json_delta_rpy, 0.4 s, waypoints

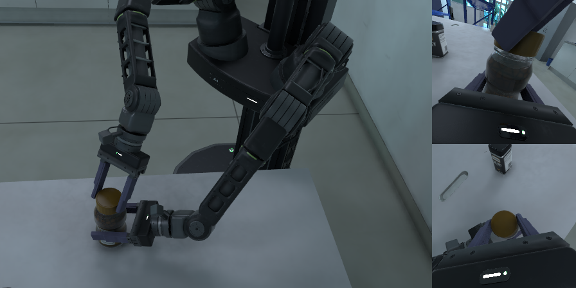R 719 -4 160, 52 6 -85, 9 -100 -1, 64. L 728 -25 59, 45 -85 -26, -88 -47 0, 75. Camera 1241 567 1166, -61 -35 -72, -59 80 11

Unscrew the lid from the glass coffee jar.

{"right": {"position": {"x": -0.3, "y": -0.2, "z": 0.1}, "rotation": {"roll": 0.0, "pitch": 0.1, "yaw": 21.5}, "grip": 0.45}, "left": {"position": {"x": 0.0, "y": 0.0, "z": 0.1}, "rotation": {"roll": 0.0, "pitch": 0.0, "yaw": -0.1}, "grip": 0.59}}
